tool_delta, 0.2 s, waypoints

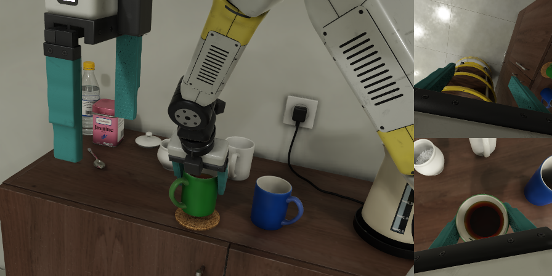R 38 461 812, 13 87 48, 97 0 -26, 80. L -92 178 415, 0 100 0, 27 0 96, 110. Camera 1363, 4 40 92, 99 -11 0

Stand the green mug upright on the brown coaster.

R493503510499500501490 L500500500500500500500
